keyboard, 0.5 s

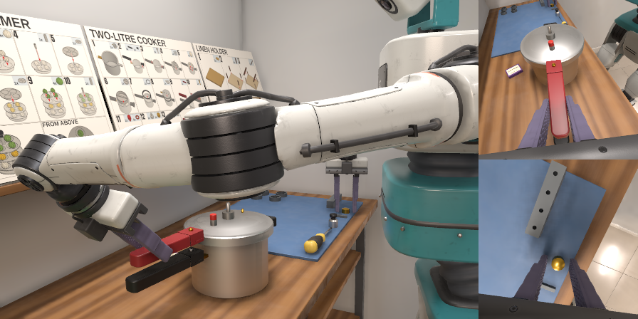R 338 388 1322, 0 100 0, 98 0 -22, 42. L -151 271 691, 41 71 57, 81 0 -59, 30. Base. Camera 412, 0 16 99, 100 3 0

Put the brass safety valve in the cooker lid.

R> x42 L> x30
